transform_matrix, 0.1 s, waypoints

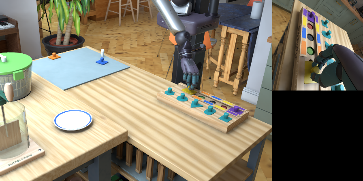R 384 363 63, 6 0 -100, 43 90 3, 12, tips 15 32 125, 24 58 125, 6 59 125, -10 43 56, -22 42 51. Base. Camera 1577 1158 751, -64 -62 -46, -71 70 4
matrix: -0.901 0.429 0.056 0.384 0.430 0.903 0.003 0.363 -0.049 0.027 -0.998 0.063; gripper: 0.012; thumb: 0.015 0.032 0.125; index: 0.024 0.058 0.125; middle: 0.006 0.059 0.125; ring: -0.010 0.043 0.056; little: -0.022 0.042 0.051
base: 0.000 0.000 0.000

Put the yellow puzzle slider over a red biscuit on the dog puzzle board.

matrix: -0.902 0.431 0.001 0.387 0.431 0.902 0.001 0.372 -0.001 0.002 -1.000 0.061; gripper: 0.000; thumb: 0.016 0.044 0.122; index: 0.023 0.054 0.124; middle: 0.006 0.051 0.122; ring: -0.010 0.044 0.056; little: -0.021 0.042 0.051
base: 0.000 -0.001 0.000
